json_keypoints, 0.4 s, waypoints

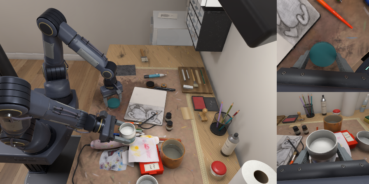R 500 -150 113, 89 3 -45, 3 -100 -1, 68. L 393 100 54, 0 0 -100, -86 -50 0, 71. Camera 568 -639 830, -3 73 -68, 100 4 0
{"right": {"points": [392.4, -152.7, 166.6, 498.6, -105.5, 113.4, 501.0, -193.6, 112.9]}, "left": {"points": [393.0, 100.1, 173.8, 354.0, 76.8, 53.8, 432.8, 122.7, 53.9]}}

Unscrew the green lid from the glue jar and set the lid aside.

{"right": {"points": [392.4, -152.8, 166.9, 498.8, -110.1, 113.8, 500.9, -189.2, 113.3]}, "left": {"points": [385.1, 116.3, 135.5, 350.3, 95.7, 15.4, 420.5, 136.7, 15.6]}}
